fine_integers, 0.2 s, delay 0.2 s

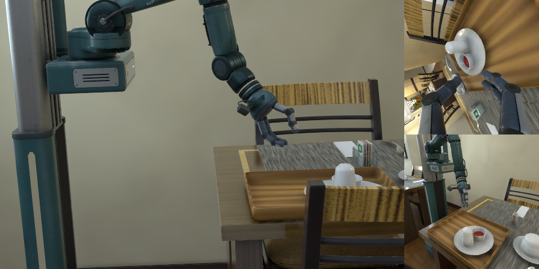R 550 -246 140, 57 -41 -71, -57 42 -71, 33, tips 0 -24 122, 10 23 123, -10 23 123. Camera 350 -1763 495, 0 98 -22, 100 -1 -4
55014,-24582,14046,-11883,23341,-9643,3277,0,-2416,12217,967,2289,12332,-967,2311,12300

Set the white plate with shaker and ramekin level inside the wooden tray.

done
